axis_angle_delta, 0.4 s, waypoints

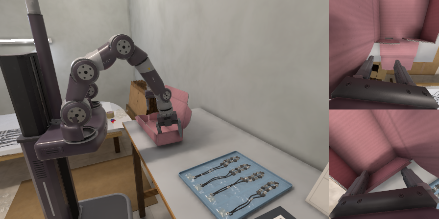R 463 -132 57, 15 0 -99, 96 -25 14, 89. L 452 253 83, -1 -1 -100, -100 3 1, 58. Base. Camera 229 -939 503, 23 91 -34, 97 -26 -3

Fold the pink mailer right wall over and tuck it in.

right position: 0.1 0.0 -0.1; rotation: 0.07 0.01 1.00 2.6; gripper: 8.8
left position: 0.7 8.5 -5.0; rotation: 0.20 0.08 -0.98 2.4; gripper: 5.8
base: 0.0 0.0 0.0
